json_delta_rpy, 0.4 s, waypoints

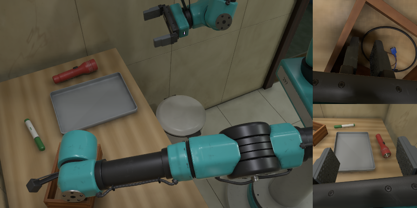R 620 -255 243, 98 13 -13, 16 -95 26, 94. L 901 145 44, 26 4 -96, 14 -99 0, 22. Camera 735 524 862, -10 -61 -78, -99 16 0

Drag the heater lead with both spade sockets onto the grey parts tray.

{"right": {"position": {"x": 0.1, "y": -0.2, "z": 0.0}}, "left": {"position": {"x": 0.0, "y": -0.7, "z": -24.3}, "rotation": {"roll": 0.0, "pitch": -0.1, "yaw": -0.1}}}
